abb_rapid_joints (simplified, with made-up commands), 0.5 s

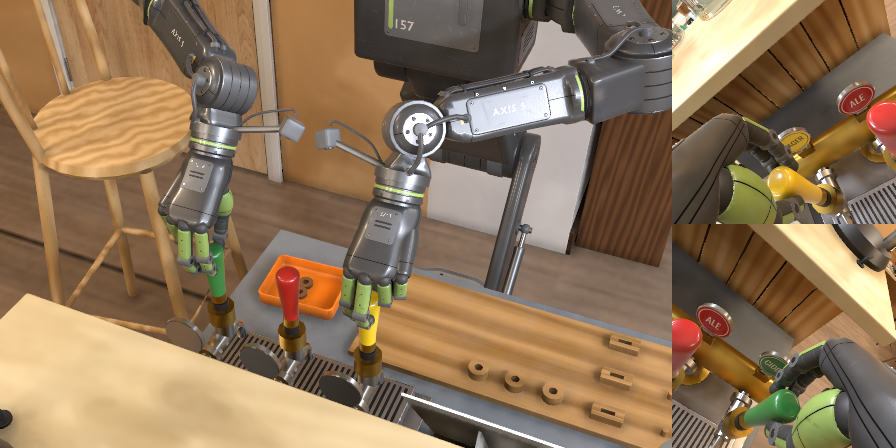R joints 101 27 -103 82 69 -62 61, 627 -111 247, 0 0 -100, 100 3 0, 21, tips 14 29 124, 25 65 125, 6 64 125, -10 41 58, -21 41 53. L joints 100 27 -101 82 67 -65 64, 625 110 247, 0 0 -100, -100 -3 0, 21, tips 15 -29 124, 24 -64 125, 6 -66 126, -10 -41 58, -21 -40 52. Torso joints 425. Base. Camera 1284 384 985, -69 -33 -65, -42 91 -2
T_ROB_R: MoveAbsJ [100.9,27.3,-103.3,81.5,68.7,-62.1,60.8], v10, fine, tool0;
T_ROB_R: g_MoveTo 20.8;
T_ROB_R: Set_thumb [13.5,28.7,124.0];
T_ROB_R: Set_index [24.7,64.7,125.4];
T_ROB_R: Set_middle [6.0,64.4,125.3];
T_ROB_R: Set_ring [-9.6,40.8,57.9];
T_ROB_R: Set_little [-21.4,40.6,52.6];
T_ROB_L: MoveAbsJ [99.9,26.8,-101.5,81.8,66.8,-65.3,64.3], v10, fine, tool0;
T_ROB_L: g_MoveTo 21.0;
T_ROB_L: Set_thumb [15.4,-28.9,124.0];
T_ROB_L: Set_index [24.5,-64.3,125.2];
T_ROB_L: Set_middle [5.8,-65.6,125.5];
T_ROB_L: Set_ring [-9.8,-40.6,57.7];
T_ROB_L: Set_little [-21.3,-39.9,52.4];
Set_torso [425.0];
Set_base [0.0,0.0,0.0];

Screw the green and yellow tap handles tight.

T_ROB_R: MoveAbsJ [100.7,11.9,-104.8,67.2,68.0,-89.5,101.6], v150, fine, tool0;
T_ROB_R: g_MoveTo 6.1;
T_ROB_R: Set_thumb [19.5,58.7,112.0];
T_ROB_R: Set_index [21.1,48.8,120.4];
T_ROB_R: Set_middle [5.4,50.0,119.3];
T_ROB_R: Set_ring [-10.2,43.5,55.3];
T_ROB_R: Set_little [-21.4,41.6,50.6];
T_ROB_L: MoveAbsJ [93.1,31.1,-91.4,70.7,96.5,-54.4,-6.6], v100, fine, tool0;
T_ROB_L: g_MoveTo 6.3;
T_ROB_L: Set_thumb [18.0,-58.4,112.2];
T_ROB_L: Set_index [21.7,-49.8,120.4];
T_ROB_L: Set_middle [5.3,-50.1,119.4];
T_ROB_L: Set_ring [-9.9,-41.0,57.1];
T_ROB_L: Set_little [-21.3,-40.9,51.9];
